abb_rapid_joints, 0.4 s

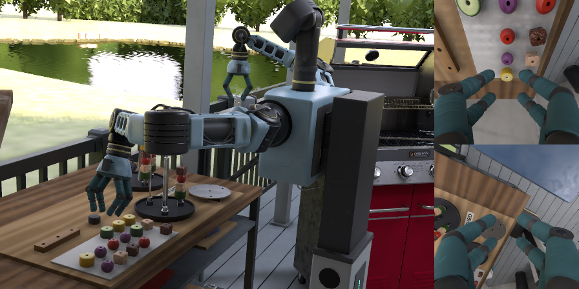R joints 123 68 -98 94 -75 112 -1, 442 -372 339, -1 0 -100, -88 -48 0, 27, tips 19 -22 131, 19 22 131, -19 22 131, -19 -22 131. L joints 115 78 -122 120 -103 96 -135, 392 400 140, -3 34 -94, -100 -8 0, 31, tips 19 23 131, 19 -23 131, -19 -24 131, -19 24 131. Torso joints 743. Base. Camera -467 1403 639, 47 -85 -24, -87 -50 6
T_ROB_R: MoveAbsJ [123.3,67.6,-97.8,93.5,-75.3,112.1,-0.7], vmax, fine, tool0;
T_ROB_R: g_MoveTo 27.0;
T_ROB_R: Set_thumb [18.6,-21.6,131.3];
T_ROB_R: Set_index [18.6,21.6,131.3];
T_ROB_R: Set_middle [-18.6,21.6,131.3];
T_ROB_R: Set_ring [-18.6,-21.9,131.3];
T_ROB_L: MoveAbsJ [115.2,78.1,-121.5,119.9,-102.8,95.7,-134.9], vmax, fine, tool0;
T_ROB_L: g_MoveTo 30.7;
T_ROB_L: Set_thumb [18.7,23.5,131.0];
T_ROB_L: Set_index [18.6,-23.4,131.3];
T_ROB_L: Set_middle [-18.6,-23.6,131.2];
T_ROB_L: Set_ring [-18.6,23.7,131.4];
Set_torso [742.9];
Set_base [0.0,0.0,0.0];

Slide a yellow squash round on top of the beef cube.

T_ROB_R: MoveAbsJ [123.3,67.6,-97.9,93.5,-75.4,112.1,-0.8], vmax, fine, tool0;
T_ROB_R: g_MoveTo 27.3;
T_ROB_R: Set_thumb [18.6,-21.8,131.3];
T_ROB_R: Set_index [18.6,22.0,131.3];
T_ROB_R: Set_middle [-18.6,22.0,131.3];
T_ROB_R: Set_ring [-18.6,-22.3,131.3];
T_ROB_L: MoveAbsJ [110.9,86.9,-123.6,113.9,-111.3,88.9,-146.5], vmax, fine, tool0;
T_ROB_L: g_MoveTo 30.9;
T_ROB_L: Set_thumb [18.7,23.2,130.9];
T_ROB_L: Set_index [18.6,-24.0,131.2];
T_ROB_L: Set_middle [-18.6,-23.2,131.1];
T_ROB_L: Set_ring [-18.6,23.1,131.3];
Set_base [-0.1,0.1,0.0];
